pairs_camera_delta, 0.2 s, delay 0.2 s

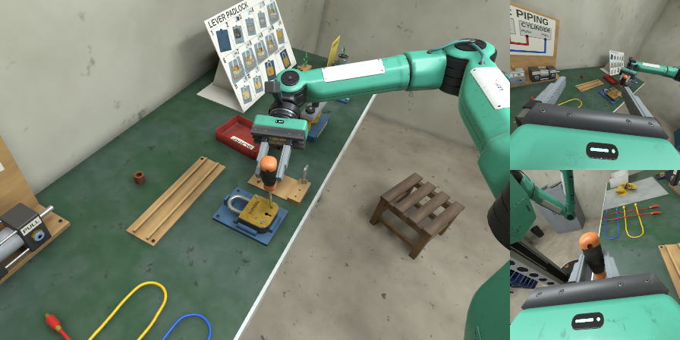R 29 5 697, -24 89 -39, -96 -15 25, 32. L -109 205 294, -22 -64 73, 97 -22 11, 110. Base. Camera 675, 7 -71 -70

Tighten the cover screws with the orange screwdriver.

R: position x=+2 y=+2 z=-1 rotation rx=-1.0 ry=+11.0 rz=+10.7 grip=-32 | L: position x=+1 y=+0 z=+0 rotation rx=+0.1 ry=+0.0 rz=+0.0 | base forward=+0 left=+0 turn_left=+0.0
